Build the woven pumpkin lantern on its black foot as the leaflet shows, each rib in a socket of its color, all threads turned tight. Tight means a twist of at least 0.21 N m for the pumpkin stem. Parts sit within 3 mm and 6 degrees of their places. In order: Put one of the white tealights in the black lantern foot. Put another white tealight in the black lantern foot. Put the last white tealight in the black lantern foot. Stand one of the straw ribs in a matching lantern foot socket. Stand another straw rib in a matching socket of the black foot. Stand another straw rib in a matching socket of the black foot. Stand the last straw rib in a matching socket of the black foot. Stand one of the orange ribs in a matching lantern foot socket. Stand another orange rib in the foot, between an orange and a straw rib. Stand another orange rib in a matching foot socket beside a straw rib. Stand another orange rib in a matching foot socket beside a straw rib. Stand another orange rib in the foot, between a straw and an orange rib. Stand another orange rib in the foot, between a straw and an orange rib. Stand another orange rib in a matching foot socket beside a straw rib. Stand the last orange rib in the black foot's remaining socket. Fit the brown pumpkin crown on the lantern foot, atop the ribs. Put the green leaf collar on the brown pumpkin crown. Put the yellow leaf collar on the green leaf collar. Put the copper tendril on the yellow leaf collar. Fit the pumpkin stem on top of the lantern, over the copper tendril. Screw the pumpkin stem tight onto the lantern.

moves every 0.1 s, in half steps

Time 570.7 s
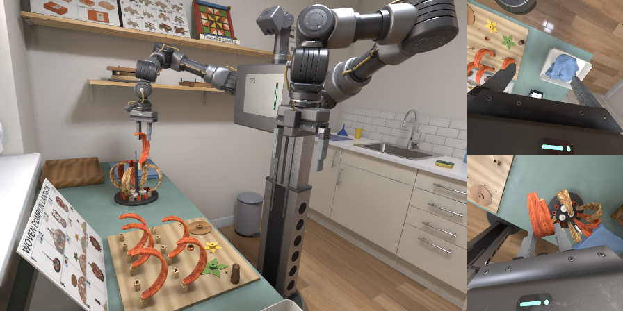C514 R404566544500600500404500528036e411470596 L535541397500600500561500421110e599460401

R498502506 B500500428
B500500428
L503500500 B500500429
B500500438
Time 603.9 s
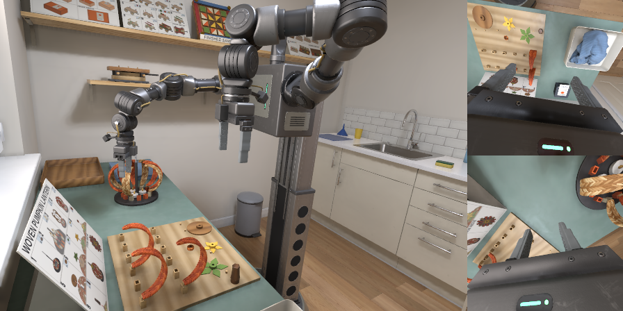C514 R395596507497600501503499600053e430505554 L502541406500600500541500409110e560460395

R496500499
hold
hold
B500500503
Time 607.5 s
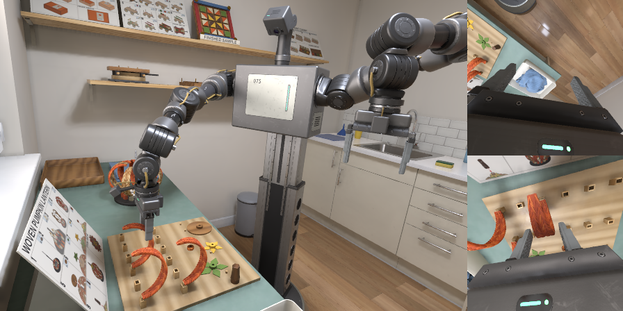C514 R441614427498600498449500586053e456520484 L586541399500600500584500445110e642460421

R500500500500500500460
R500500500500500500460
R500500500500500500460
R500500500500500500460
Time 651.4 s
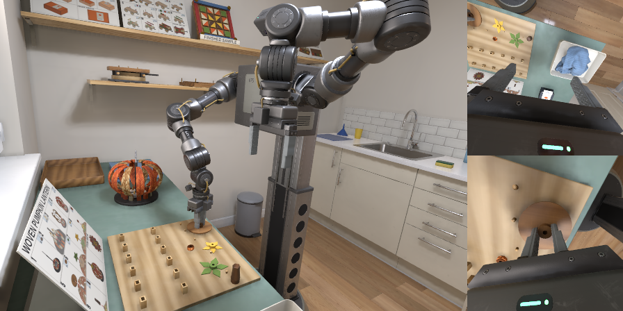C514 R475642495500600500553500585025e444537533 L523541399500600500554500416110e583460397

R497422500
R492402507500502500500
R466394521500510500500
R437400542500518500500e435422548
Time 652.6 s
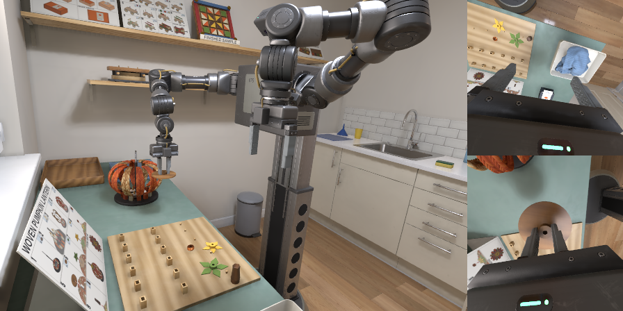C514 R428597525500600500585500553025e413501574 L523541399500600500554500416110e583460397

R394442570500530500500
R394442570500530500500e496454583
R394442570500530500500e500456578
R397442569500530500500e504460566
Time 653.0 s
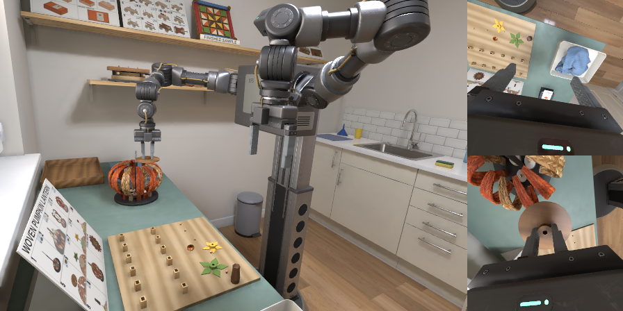C514 R406585539500600499594500533025e411493593 L523541399500600500554500416110e583460397

R400444566500530500500e506464558
R409450561502526501500e507456536
R429462548502520501500e507462521
R448472533502514501500
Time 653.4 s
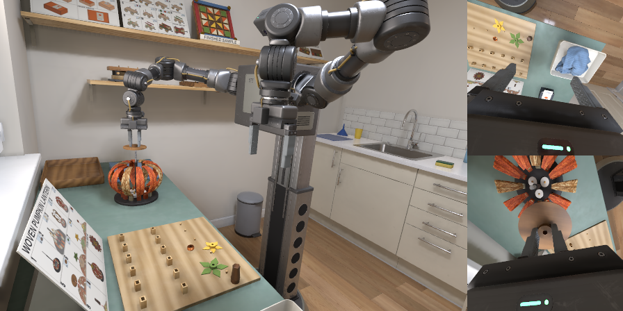C514 R389576550501600499599500517025e412484602 L523541400500600500554500416110e583460397

R474486517500508500500
hold
hold
R500500500
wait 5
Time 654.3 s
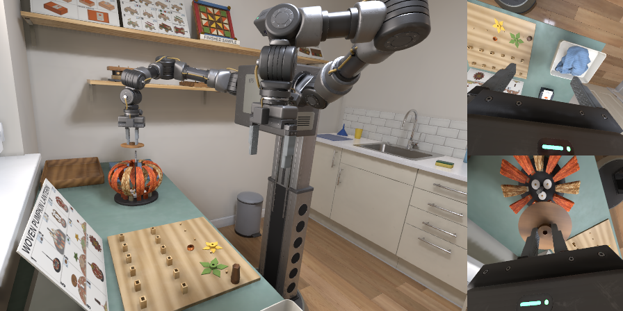C514 R387575552500600499599500515025e412484603 L523541399500600500554500416110e583460397

R497506523
R495512549
R493520571500502500500
R490524574
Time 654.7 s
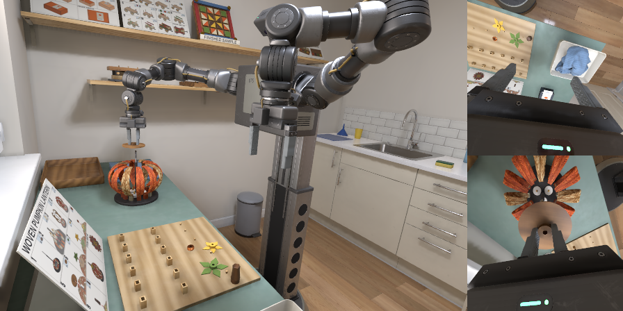C514 R386577560500600499599500515025e413485610 L523541399500600500554500416110e583460397

R492528555
R496528528
R499522507
R500514500
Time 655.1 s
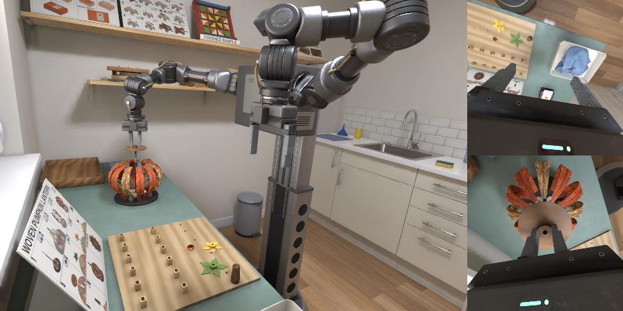C514 R385582567501600499599500514025e414488615 L523541400500600500554500416110e583460397

R500506500
hold
hold
hold
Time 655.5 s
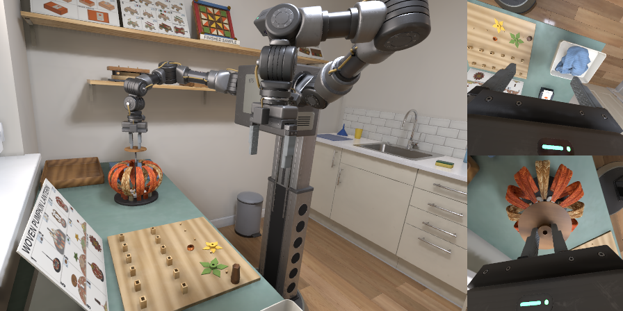C514 R385583567500600499599500514025e414489615 L523541400500600500554500416110e583460397

R500502500
R500504500
R500506500
R502506501
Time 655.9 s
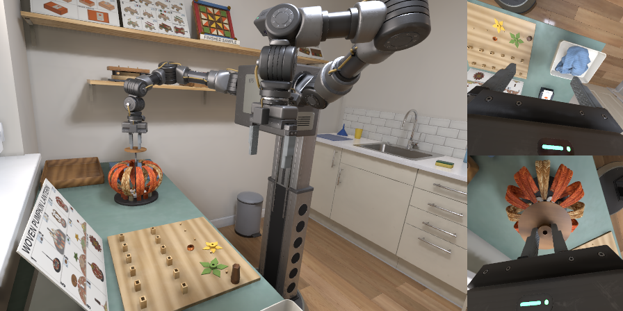C514 R385584567500600499599500514025e414489615 L523541399500600500554500416110e583460397

R502508501
R500508500
R500506500
R500502500
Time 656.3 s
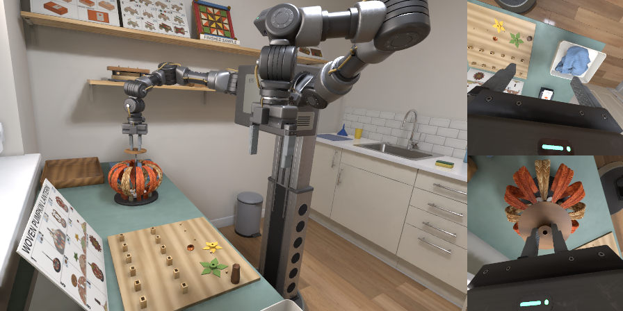C514 R385586568500600499599500514025e413490615 L523541399500600500554500416110e583460397

hold
hold
R500520500
R500544500
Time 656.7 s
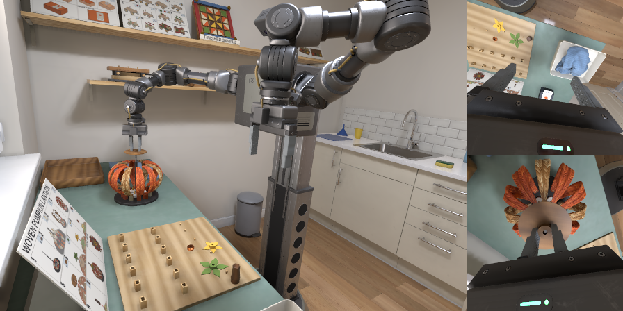C514 R385588568500600500599500514025e413491615 L523541399500600500554500416110e583460397

R502560501e496528482
R500558500
R500546500
R502534501
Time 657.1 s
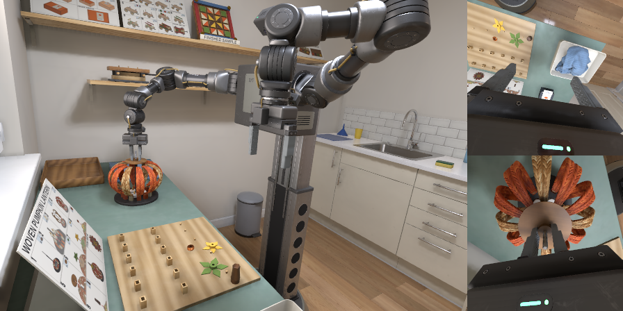C514 R385599568500600500599500514025e413497612 L523541399500600500554500416110e583460397

R500514500
hold
hold
hold
R500502500501500498510
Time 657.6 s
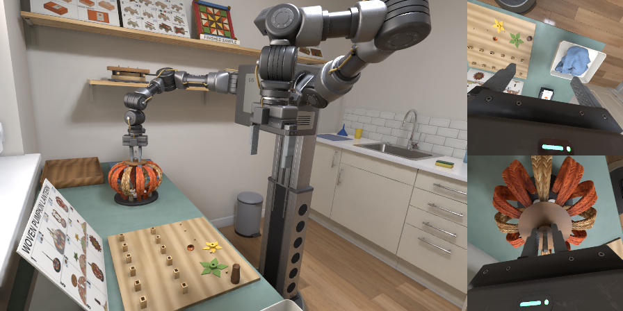C514 R385600568500600500599500514025e413498612 L523541399500600500554500416110e583460397

hold
hold
hold
R502490501
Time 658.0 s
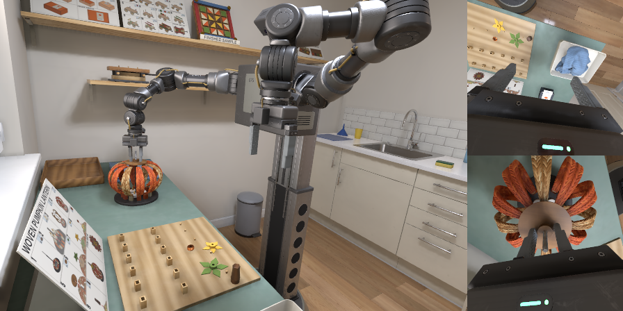C514 R385600567501600500599499514035e412498611 L523541399500600500554500416110e583460397

R500468500
R498438499
R500416500
R510412487500498500500
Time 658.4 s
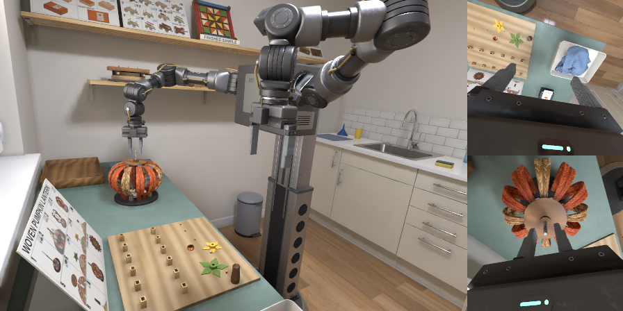C514 R385587567500600500599500514035e413492614 L523541399500600500554500416110e583460397

R526426464500494500500
R544468438500488500507e496472463
R558518416500486500500e489500443
R565550404501484498500
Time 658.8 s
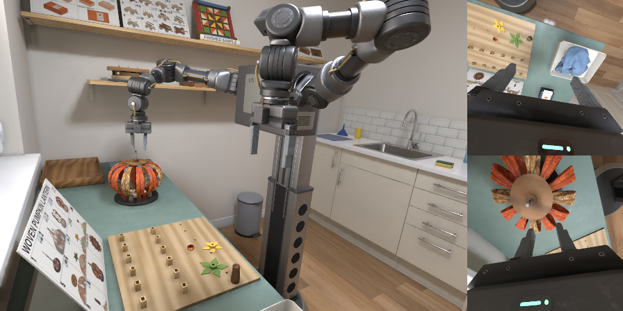C514 R393582556500600500598500521042e412487608 L524541400500600500554500416110e583460397

R569562399501484498500
R569562399500482500500
R569560399499482502500
R572562399499482502500e503542393
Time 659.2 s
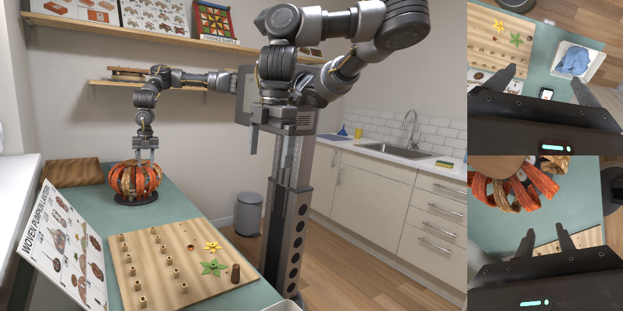C514 R407595536500600500594500533042e411496589 L523541399500600500554500416110e583460397

R571562400500484500500e513544393
R570562397498484499500e520546391
R569560399498484499500
R569560399499482502500
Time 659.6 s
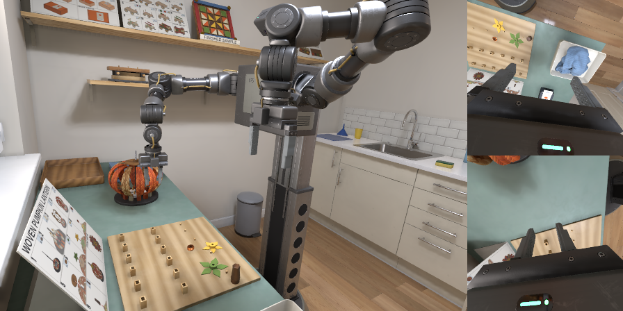C514 R423609513501600500589499545042e415505566 L523541399500600500554500416110e583460397

R569560402499482502500
R568560403499484502500
R564556408500486500500e560544404
R555546424500488500500e557534418
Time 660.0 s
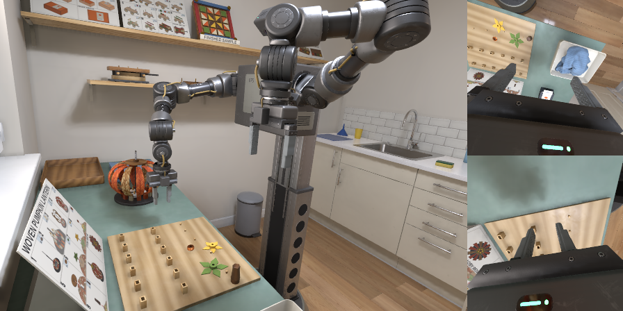C514 R437621494500600501584499555042e426516545 L523541399500600500554500416110e583460397

R540534442499490502500
R526522464499494502500
hold
R501502498
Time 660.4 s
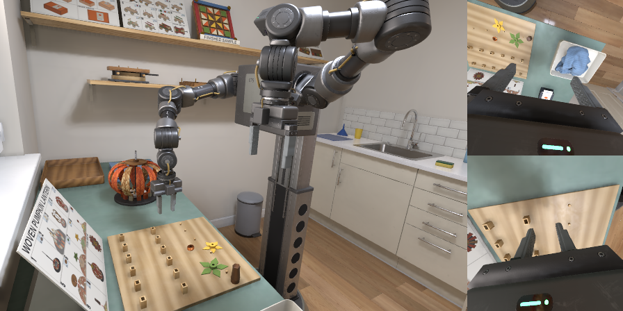C514 R442625487500600500582500558042e433520536 L523541399500600500554500416110e583460397

hold
hold
hold
hold
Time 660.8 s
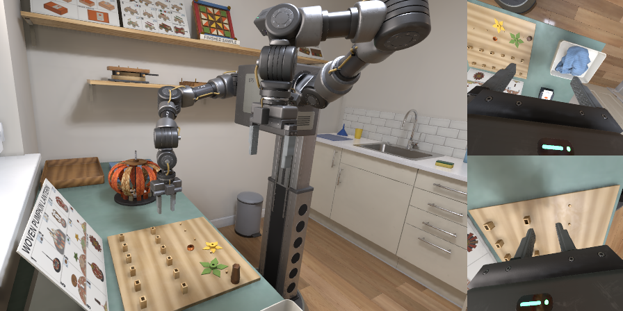C514 R442625487500600500582500558042e433520536 L523541399500600500554500416110e583460397

B500500507
B500500519
R501498498500498500500 L503500500 B500500534
B500500547
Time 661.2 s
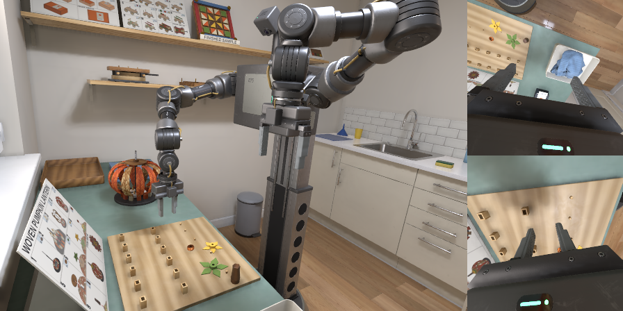C514 R444625482500600500579500562042e434520531 L530541398500600500558500419110e590460399

R504498495 B500500559
R502500497500500500500 L506500499 B500500569
R503500500 B500500575
B500500577
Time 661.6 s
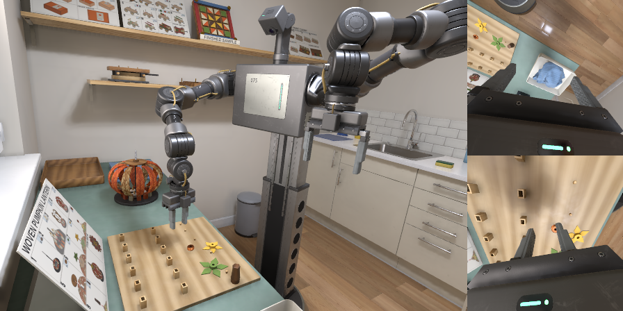C514 R462625459500600500563500577042e439520508 L564541396500600500574500433110e618460408

L500498503 B500500579
B500500576
B500500573
L500500500 B500500564
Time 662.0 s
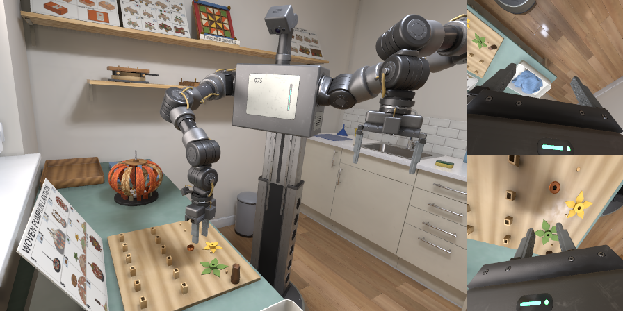C514 R483625441500600500545500589042e451520484 L597541401500600500587500451110e647461425

B500500554
B500500543
R496500502 L494498501 B500500528
B500500515
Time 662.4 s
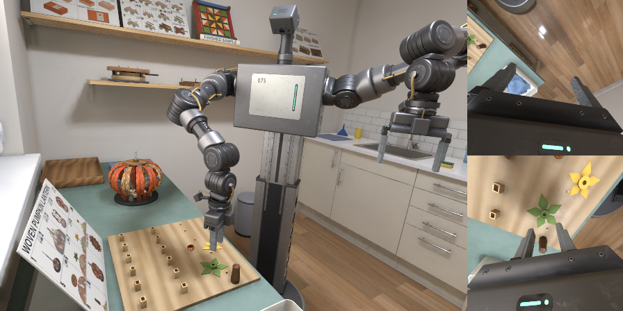C514 R496625434500600500535500594042e460520471 L612541407500600500592500460110e663461438

R494500501 L493500499
hold
hold
hold
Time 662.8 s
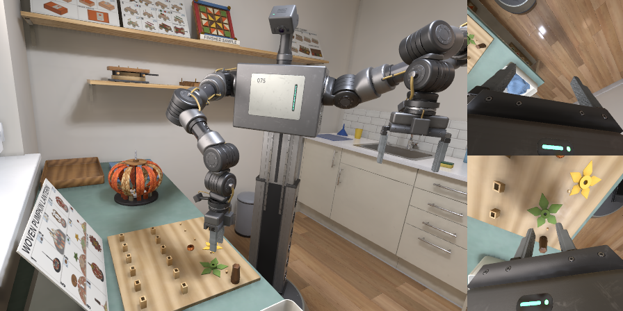C514 R495625434500600500535500594042e461520470 L612541407500600500592500461110e663460438

hold
R498516503500502500500
R491534505500504500500
R489556507500504500500
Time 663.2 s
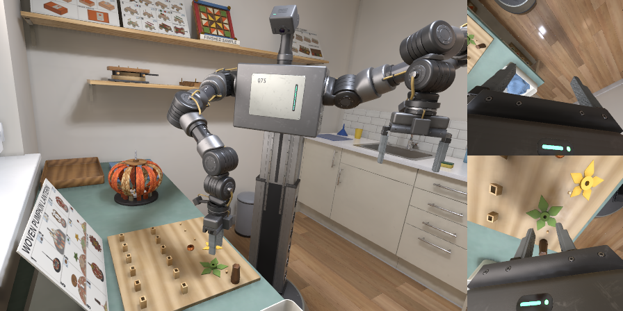C514 R494629435500600500537500593042e461522471 L612541407500600500592500461110e663460438

R492566504500504500500
R498564503
R499552502
R502540501
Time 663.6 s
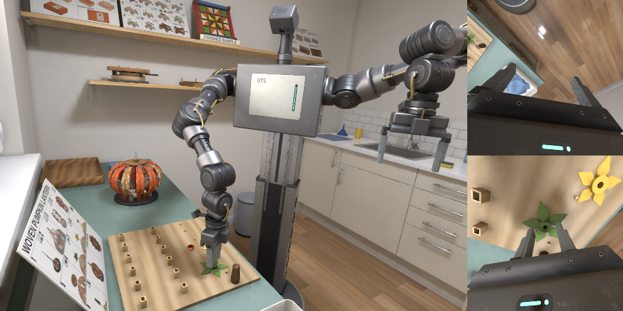C514 R493641435500600500538500593042e465532473 L612541407500600500592500461110e663460438

R500532500
R500518500
hold
hold
R500498500500500500460
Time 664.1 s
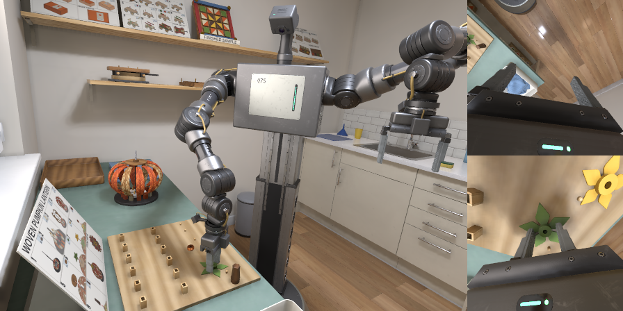C514 R493645435500600500538500593042e467535473 L612541407500600500592500461110e663460438

R500498500500500500460
R500500500500500500460
R500500500500500500472
hold
hold
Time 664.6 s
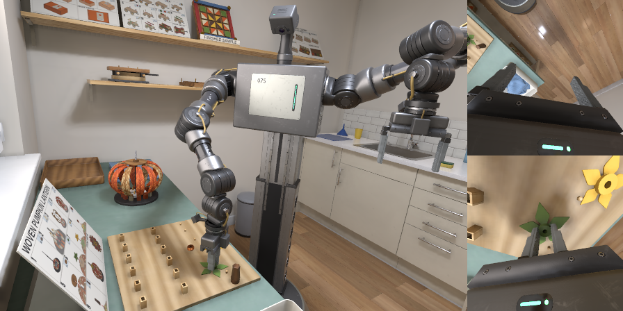C514 R493644435500600500538500593024e467535473 L612541407500600500592500461110e663460438

hold
hold
R499478502
R499452502
R496420499e461438488
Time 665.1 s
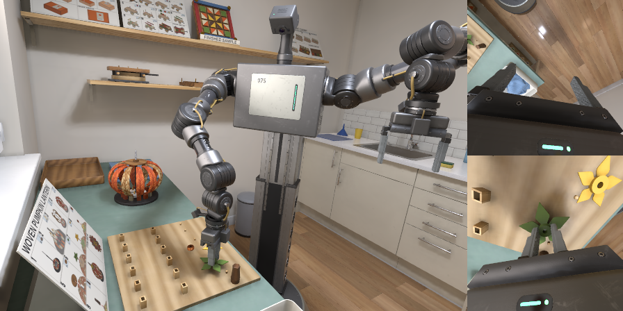C514 R493638435500600500538500593024e464532473 L612541407500600500592500461110e663460438

R491402505e452424490
R464394523500502500500e426420503
R434400542500506500500e399422525
R409420558501508498500e387434544
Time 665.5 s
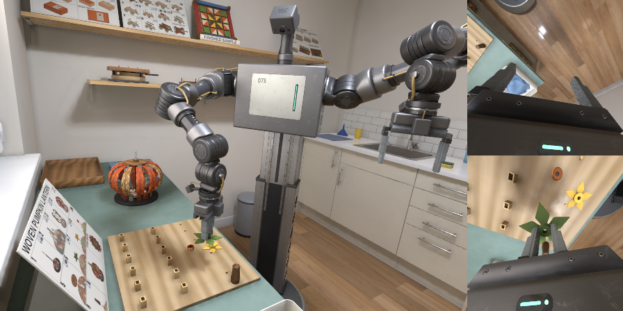C514 R487620439499600499539501592024e449516474 L612541407500600500592500461110e663460438

R396434568501510498500e387446556
R390442572503510500500e390450569
R390442572503510500500e397450577
R392444570503508500500e405452583
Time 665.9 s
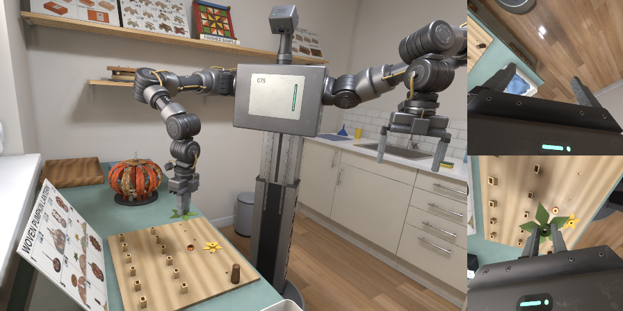C514 R465607453500600499545501589024e426505487 L612541407500600500592500461110e663460438

R390444572502508501500e411454591
R392444573500510500500e418452601 Le500496500
R392440570500510500500
R392444573503510500500
